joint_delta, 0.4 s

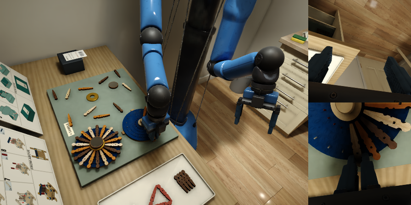R joints -43 38 53 0 -91 -26, 496 173 47, 0 0 -100, -94 35 0, 11. L joints 45 -4 140 0 -112 -45, 325 461 201, 29 29 -91, -4 96 29, 94. Torso joints 723. Base. Camera 873 402 693, -59 -38 -72, -61 79 8

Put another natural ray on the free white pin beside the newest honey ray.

R500503487499508500515 B500500500
